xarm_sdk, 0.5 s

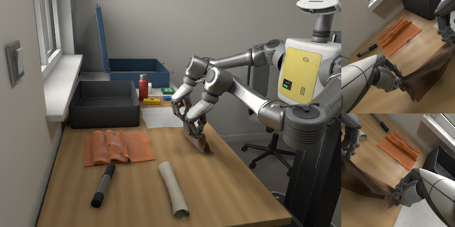R 584 -110 87, -30 -1 -95, 95 3 -30, 0, tips 19 52 131, 24 65 137, 6 55 134, -11 47 60. L 584 87 88, -29 1 -96, -96 3 29, 0, tips 20 -55 130, 27 -63 136, 5 -53 132, -11 -47 60. Base. Camera 953 1004 551, -24 -90 -36, -97 24 5
right.set_servo_cartesian([583.7, -110.1, 86.8, -162.6, 0.1, 92.0])
right.set_gripper_position(0)
right.move_thumb(19.1, 52.1, 130.7)
right.move_index(23.9, 64.6, 136.7)
right.move_middle(6.4, 55.3, 133.5)
right.move_ring(-10.8, 47.0, 60.0)
left.set_servo_cartesian([584.3, 87.0, 87.6, 163.1, 0.0, -92.0])
left.set_gripper_position(0)
left.move_thumb(19.5, -54.5, 130.5)
left.move_index(27.0, -63.2, 136.3)
left.move_middle(4.7, -52.9, 131.9)
left.move_ring(-11.0, -46.9, 60.3)
base.move(0.0, 0.0, 0.0)

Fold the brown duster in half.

right.set_servo_cartesian([608.4, -112.2, 69.3, -158.1, 0.1, 92.2])
right.move_thumb(23.1, 82.1, 111.7)
right.move_index(21.2, 37.9, 125.1)
right.move_middle(4.6, 39.3, 124.3)
right.move_ring(-10.8, 47.0, 60.1)
left.set_servo_cartesian([609.4, 87.1, 69.9, 158.7, -0.2, -92.0])
left.move_thumb(22.8, -83.2, 111.7)
left.move_index(21.0, -38.9, 125.1)
left.move_middle(5.5, -40.5, 124.4)
left.move_ring(-11.0, -47.0, 60.4)
